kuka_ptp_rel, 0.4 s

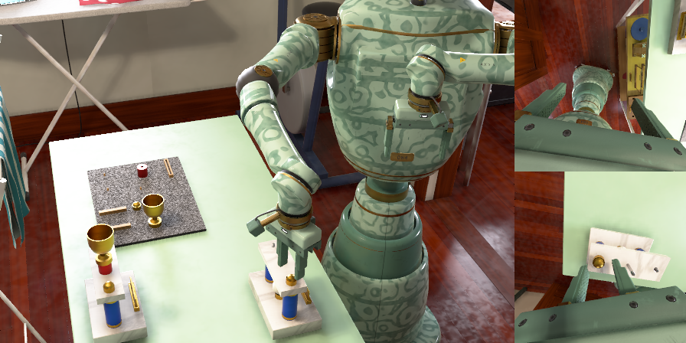R joints 99 29 -108 54 131 -95 99, 615 -283 168, 0 0 -100, -73 -68 0, 40. L joints 112 11 -92 108 139 -104 129, 349 -16 282, 0 0 -100, 0 -100 0, 110. Torso joints 373. Base. Camera 1662 -314 1139, -82 -3 -58, -5 100 1

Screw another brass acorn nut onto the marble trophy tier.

R: PTP_REL {A1 4.18, A2 20.72, A3 3.50, A4 23.28, A5 -3.02, A6 -5.54, A7 -23.28}
L: PTP_REL {A1 -0.06, A2 0.21, A3 0.02, A4 0.03, A5 -0.01, A6 -0.03, A7 -0.15}
